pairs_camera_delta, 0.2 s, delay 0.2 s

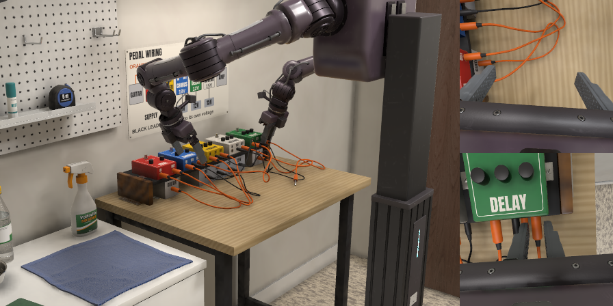R 135 -49 2439, -27 83 48, 64 -21 73, 20. L -116 5 1953, 37 76 53, 62 22 -75, 110. Base. Camera 741, 1 -96 -28

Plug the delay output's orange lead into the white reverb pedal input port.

R: position x=+2 y=-9 z=-4 rotation rx=+0.0 ry=-0.4 rz=-0.2 | L: position x=+0 y=+0 z=+0 | base forward=+0 left=+0 turn_left=+0.0
